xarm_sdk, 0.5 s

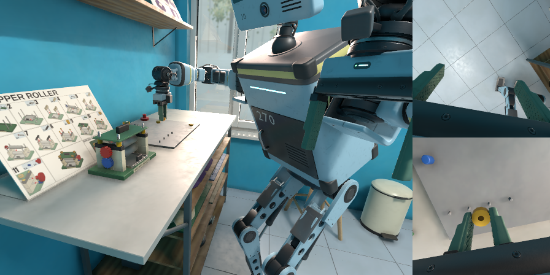R 380 -492 110, 0 0 -100, -63 -77 0, 26. L 350 394 267, 19 8 -98, 1 -100 -8, 110. Base. Camera 633 557 370, -40 -86 -32, -91 41 4
right.set_servo_cartesian([379.7, -492.2, 110.3, 179.9, -0.1, -39.3])
right.set_gripper_position(199)
left.set_servo_cartesian([350.0, 394.4, 267.3, -175.2, -11.2, -0.2])
left.set_gripper_position(850)
base.move(0.0, 0.0, 0.0)

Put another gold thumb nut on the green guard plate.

right.set_servo_cartesian([446.5, -424.9, 144.8, 179.8, 0.1, -17.9])
right.set_gripper_position(1)
left.set_servo_cartesian([350.4, 394.5, 267.5, -175.2, -11.1, -0.2])
base.move(0.1, 0.0, 0.0)
